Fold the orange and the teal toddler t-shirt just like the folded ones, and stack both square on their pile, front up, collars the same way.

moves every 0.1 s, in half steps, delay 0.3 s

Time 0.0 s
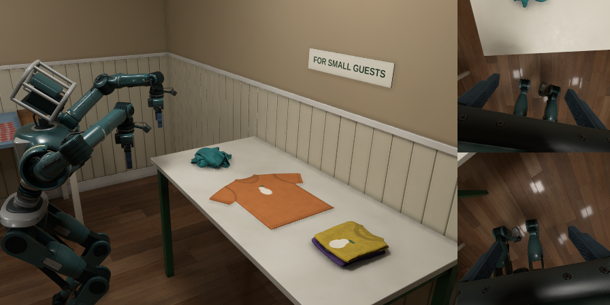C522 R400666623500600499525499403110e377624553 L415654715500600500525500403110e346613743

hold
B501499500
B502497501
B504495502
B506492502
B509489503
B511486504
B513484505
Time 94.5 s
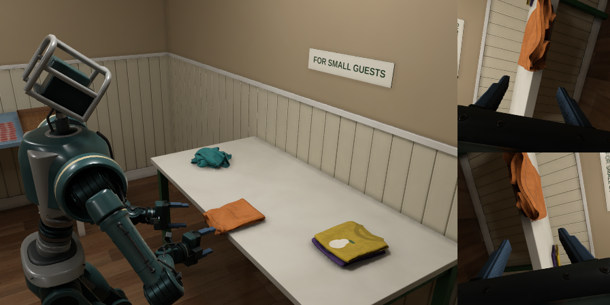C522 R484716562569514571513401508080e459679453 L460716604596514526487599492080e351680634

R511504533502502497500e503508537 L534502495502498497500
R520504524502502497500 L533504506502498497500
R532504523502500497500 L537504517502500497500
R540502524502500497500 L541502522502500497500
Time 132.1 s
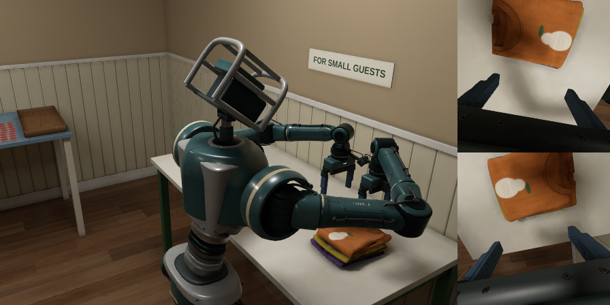C522 R619670534500600500586500551110e610630461 L597670571500600500414500449110e534629609

R500500500 B499514500
B499516500
B499518500
B498520500
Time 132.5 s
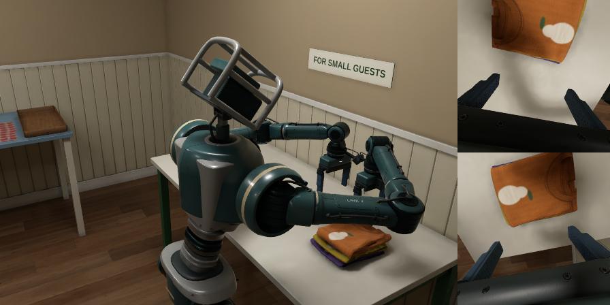C522 R615670539500600500586500551110e607630465 L594670576500600500414500449110e531629613

B498522500
B498524500
B498525499
B498527499
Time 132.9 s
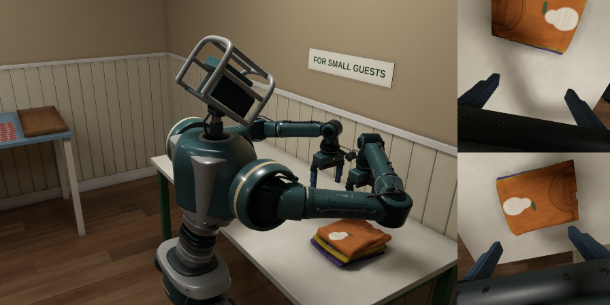C522 R611670546500600500586500551110e603630471 L589670582500600500414500449110e527629619

B498529500
B498530500
B498531500
B497532500
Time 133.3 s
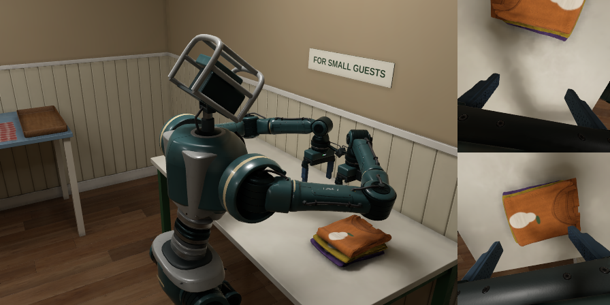C522 R604670555500600500586500550110e596630480 L583670592500600500414500449110e520629628

B497534500
B497535500
B497536500
B497537500
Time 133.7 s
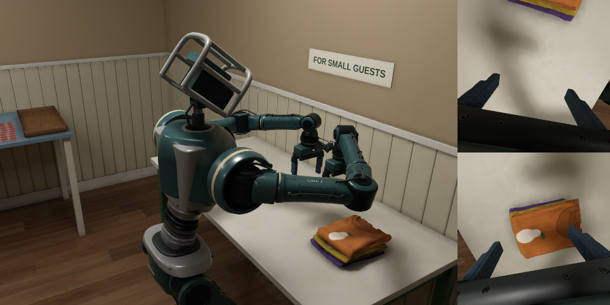C522 R596670566500600500586500550110e588630492 L575670603500600500414500449110e512629640

B497538499
B497538499
B497539500
B497539500
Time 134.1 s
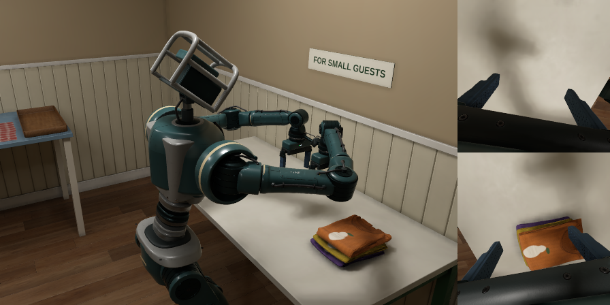C522 R587670579500600500586500550110e579630505 L565670616500600500414500449110e503629653

B497540500
B497540500
B497540500
B497539500
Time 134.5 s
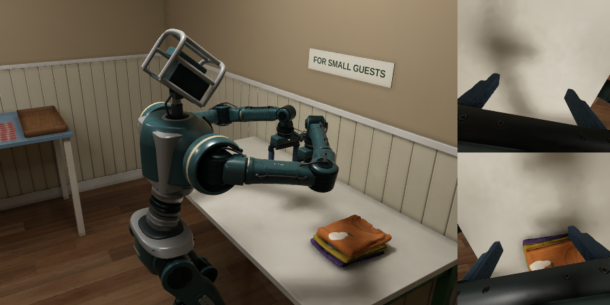C522 R578670592500600500586500550110e569630519 L557670629500600500414500449110e494629667

B497540500
B497540499
B497540499
B497538500
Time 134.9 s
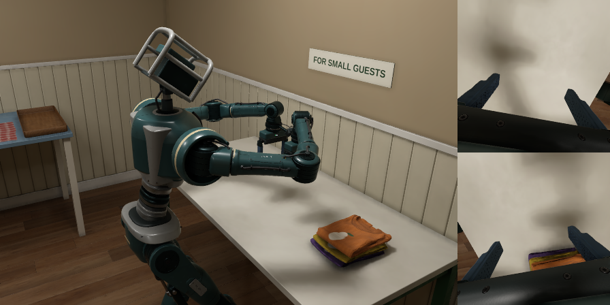C522 R567670608500600500586500550110e559630533 L545670645500600500414500449110e483629681

B497538500
B497538500
B497537500
B497536500
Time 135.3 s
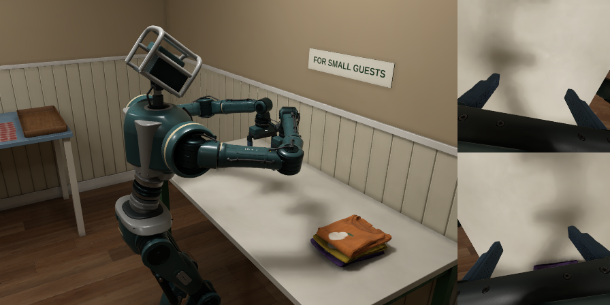C522 R558670621500600500586500550110e549630547 L536670658500600500414500449110e474629696

B498535500
B498534499
B498533499
B497532500
